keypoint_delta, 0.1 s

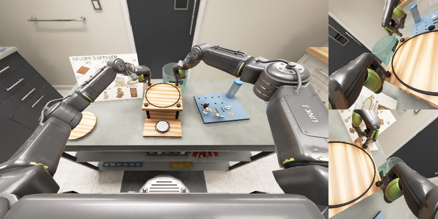R 82 419 559, 2 100 -2, -65 3 76, 0, tips 21 44 80, 18 46 124, 7 43 74, -10 40 66, -22 39 60. L -101 434 566, 18 97 18, -70 26 -66, 0, tips 21 -44 80, 17 -49 125, 6 -44 75, -10 -40 66, -22 -39 60. Base. Head 0 52. Camera 598, 0 78 62, 100 0 0

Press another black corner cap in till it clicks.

R500501509501500499499501497t500500500i500501501m500500500r500500501l501500500 L499522501494501493495502493t500500500i500501500m500501500r500500500l500500501 B500500500 E500500
